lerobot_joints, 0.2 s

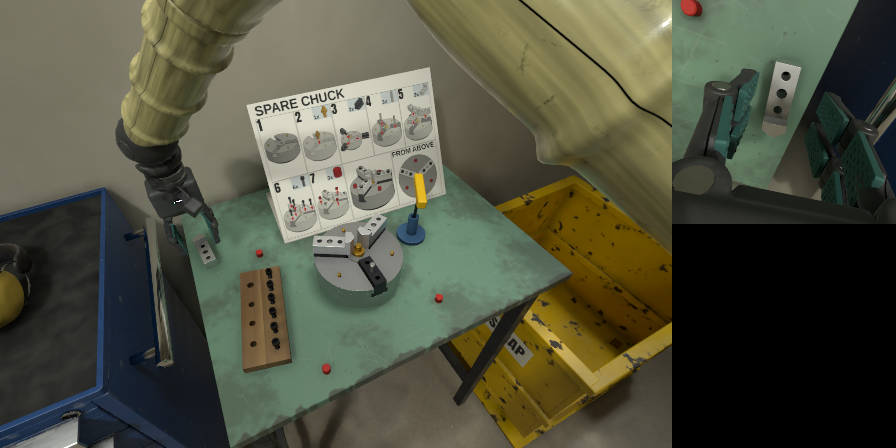R joints 122 -14 15 74 -8 -48 27, 861 66 73, 0 0 -100, 3 100 0, 54. Torso joints 653. Camera 297 52 582, 61 -34 -71, -52 -85 -4
{"j1.pos": 122.4, "j2.pos": -13.7, "j3.pos": 15.2, "j4.pos": 73.9, "j5.pos": -7.8, "j6.pos": -47.8, "j7.pos": 26.9, "grip.pos": 48, "t1.pos": 653.1}

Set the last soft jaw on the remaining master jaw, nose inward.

{"j1.pos": 121.7, "j2.pos": -14.0, "j3.pos": 14.8, "j4.pos": 73.8, "j5.pos": -7.6, "j6.pos": -46.8, "j7.pos": 27.4, "grip.pos": 48, "t1.pos": 653.6}
